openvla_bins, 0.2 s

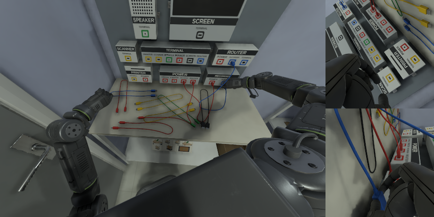R 412 -140 722, 2 -5 100, -100 -6 2, 5, tips 16 27 91, 15 49 92, 6 38 53, -8 36 47, -18 35 43. L -272 -63 478, -42 -60 68, -91 33 -26, 10, tips 14 -23 90, 14 -56 91, 6 -36 62, -8 -33 55, -18 -33 50. Base. Head -22 52. Camera 1394, 0 -61 -79

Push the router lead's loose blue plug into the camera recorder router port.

128 128 128 128 128 128 0 128 130 126 128 126 126 128 128 128 128 128 128 128 128 128 128 128 128 128 128 128 33 128 128 128 128 128 128 128 128 128 128 128 128 128 128 128 128 128 128 128 128
